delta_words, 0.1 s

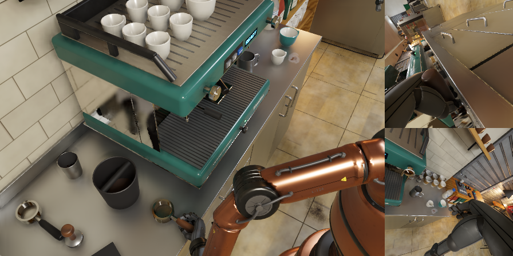R 484 461 850, 0 100 0, -21 0 98, 81, tips 13 -10 103, 18 89 104, 3 90 105, -11 90 102. L -49 1007 429, -75 44 50, -55 1 -84, 9, tips 15 -28 104, 18 -44 104, 3 -54 105, -11 -48 102. Camera 1020, -1 77 64, 100 2 0

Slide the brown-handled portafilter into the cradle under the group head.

R right 0 L right 1 up 8 tipaway 0 close 9t496485494i499505498m500507497r501504499
